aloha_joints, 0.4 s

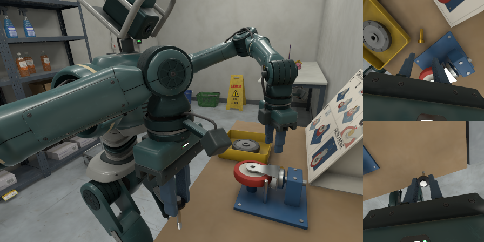R joints 96 76 -78 122 -79 104 -125, 352 -325 173, 0 0 -100, -13 -99 0, 25. L joints 111 14 -112 87 -70 82 -78, 469 45 115, -1 11 -99, 58 -81 -10, 41. Torso joints 373. Base. Camera 500 -570 419, -44 83 -35, 89 44 -7
[1.930, 0.236, -1.948, 1.514, -1.227, 1.427, -1.357, 0.37, 1.682, 1.334, -1.363, 2.135, -1.378, 1.819, -2.182, 0.23, 0.373, 0.000, 0.000, 0.000]

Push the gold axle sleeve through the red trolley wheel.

[1.878, 0.238, -2.020, 1.508, -1.261, 1.379, -1.189, 0.28, 1.683, 1.333, -1.362, 2.135, -1.377, 1.820, -2.182, 0.00, 0.373, 0.000, 0.000, 0.000]
